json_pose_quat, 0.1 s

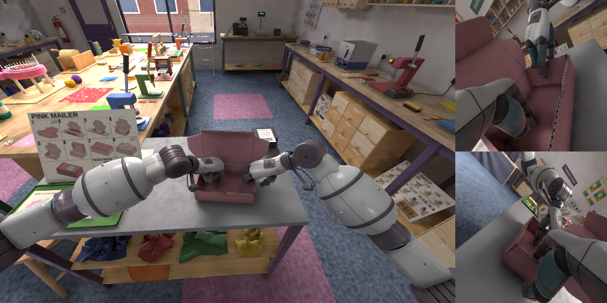R 625 -111 48, 26 13 -96, 5 99 15, 29, tips 21 24 153, 22 93 155, 8 54 92. L 651 50 22, 13 -6 -99, -61 78 -13, 0, tips 18 -54 151, 25 -65 155, 9 -56 79. Base. Head 0 42. Camera 191 1 605, 75 0 -67, 0 -100 0
{"right": {"position": [0.625, -0.111, 0.048], "rotation": [0.130, 0.036, 0.989, 0.069], "gripper": 0.029, "thumb": [0.021, 0.024, 0.153], "index": [0.022, 0.093, 0.155], "middle": [0.008, 0.054, 0.092]}, "left": {"position": [0.651, 0.050, 0.022], "rotation": [0.052, -0.327, 0.942, -0.052], "gripper": 0.000, "thumb": [0.018, -0.054, 0.151], "index": [0.025, -0.065, 0.155], "middle": [0.009, -0.056, 0.079]}, "base": [0.000, 0.000, 0.000], "head": [0.000, 0.733]}

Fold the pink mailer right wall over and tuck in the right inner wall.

{"right": {"position": [0.629, -0.110, 0.042], "rotation": [0.127, 0.038, 0.989, 0.069], "gripper": 0.023, "thumb": [0.021, 0.031, 0.153], "index": [0.022, 0.092, 0.154], "middle": [0.008, 0.054, 0.093]}, "left": {"position": [0.654, 0.050, -0.002], "rotation": [0.049, -0.328, 0.942, -0.050], "thumb": [0.026, -0.082, 0.138], "index": [0.031, -0.032, 0.139]}}
